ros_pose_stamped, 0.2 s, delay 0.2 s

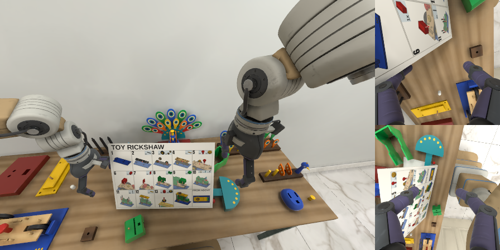R 268 -149 1096, 0 0 -100, -100 -8 0, 64, tips 0 -41 146, 0 40 147. L 368 288 930, 0 0 -100, -96 28 0, 90, tips 0 54 146, 0 -53 147. Base. Head -7 41. Camera 103 -9 1401, 75 -9 -66, -12 -99 0
right_pose: {position: {x: 0.2677, y: -0.1493, z: 1.0956}, orientation: {x: -0.736, y: 0.677, z: 0.002, w: 0.000}}
right_gripper: {position: 0.0643}
right_thumb: {thumb_x: 0.0000, thumb_y: -0.0406, thumb_z: 0.1460}
right_index: {index_x: 0.0000, index_y: 0.0403, index_z: 0.1466}
left_pose: {position: {x: 0.3681, y: 0.2885, z: 0.9299}, orientation: {x: 0.601, y: -0.799, z: 0.001, w: 0.002}}
left_gripper: {position: 0.0900}
left_thumb: {thumb_x: 0.0000, thumb_y: 0.0537, thumb_z: 0.1457}
left_index: {index_x: 0.0000, index_y: -0.0529, index_z: 0.1468}
base: {forward: 0.0000, left: 0.0000, turn_left: 0.000}
head: {pan: -0.124, tilt: 0.714}

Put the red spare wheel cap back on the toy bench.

right_pose: {position: {x: 0.2682, y: -0.1496, z: 1.0955}, orientation: {x: -0.736, y: 0.677, z: 0.002, w: 0.000}}
right_gripper: {position: 0.0646}
right_thumb: {thumb_x: 0.0000, thumb_y: -0.0412, thumb_z: 0.1461}
right_index: {index_x: 0.0000, index_y: 0.0404, index_z: 0.1467}
left_pose: {position: {x: 0.3685, y: 0.2880, z: 0.9299}, orientation: {x: 0.600, y: -0.800, z: 0.000, w: 0.002}}
left_gripper: {position: 0.0908}
left_thumb: {thumb_x: 0.0000, thumb_y: 0.0539, thumb_z: 0.1457}
left_index: {index_x: 0.0000, index_y: -0.0530, index_z: 0.1469}
base: {forward: -0.0052, left: -0.0154, turn_left: -0.027}
